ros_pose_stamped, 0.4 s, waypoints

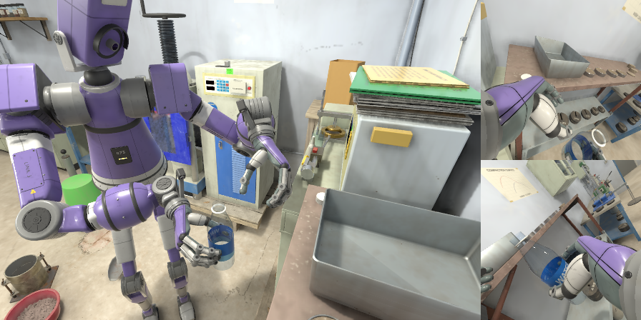R 477 207 15, 60 77 -22, 79 -61 0, 48, tips 15 12 124, 20 75 126, 4 75 125, -13 76 122. L 477 299 125, 40 -64 -66, -80 -59 9, 52, tips 15 -13 124, 21 -79 125, 4 -80 125, -13 -80 121. Camera 843 115 442, -81 32 -49, 37 93 -1
right_pose: {position: {x: 0.4772, y: 0.2069, z: 0.0151}, orientation: {x: -0.702, y: -0.344, z: -0.560, w: 0.273}}
right_gripper: {position: 0.0482}
right_thumb: {thumb_x: 0.0149, thumb_y: 0.0117, thumb_z: 0.1243}
right_index: {index_x: 0.0204, index_y: 0.0745, index_z: 0.1256}
right_middle: {middle_x: 0.0043, middle_y: 0.0753, middle_z: 0.1249}
right_ring: {ring_x: -0.0125, ring_y: 0.0758, ring_z: 0.1217}
left_pose: {position: {x: 0.4773, y: 0.2989, z: 0.1252}, orientation: {x: 0.822, y: -0.392, z: 0.348, w: 0.223}}
left_gripper: {position: 0.0517}
left_thumb: {thumb_x: 0.0151, thumb_y: -0.0130, thumb_z: 0.1244}
left_index: {index_x: 0.0207, index_y: -0.0789, index_z: 0.1250}
left_middle: {middle_x: 0.0036, middle_y: -0.0805, middle_z: 0.1252}
left_ring: {ring_x: -0.0130, ring_y: -0.0800, ring_z: 0.1214}

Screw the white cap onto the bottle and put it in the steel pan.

right_pose: {position: {x: 0.4770, y: 0.2067, z: 0.0144}, orientation: {x: -0.703, y: -0.344, z: -0.559, w: 0.274}}
right_gripper: {position: 0.0335}
right_thumb: {thumb_x: 0.0157, thumb_y: 0.0417, thumb_z: 0.1183}
right_index: {index_x: 0.0200, index_y: 0.0553, index_z: 0.1213}
right_middle: {middle_x: 0.0040, middle_y: 0.0674, middle_z: 0.1230}
right_ring: {ring_x: -0.0118, ring_y: 0.0715, ring_z: 0.1206}
left_pose: {position: {x: 0.4959, y: 0.3444, z: 0.1705}, orientation: {x: 0.915, y: -0.326, z: 0.200, w: 0.128}}
left_gripper: {position: 0.0425}
left_thumb: {thumb_x: 0.0151, thumb_y: -0.0211, thumb_z: 0.1244}
left_index: {index_x: 0.0207, index_y: -0.0743, index_z: 0.1250}
left_middle: {middle_x: 0.0036, middle_y: -0.0749, middle_z: 0.1252}
left_ring: {ring_x: -0.0130, ring_y: -0.0770, ring_z: 0.1214}
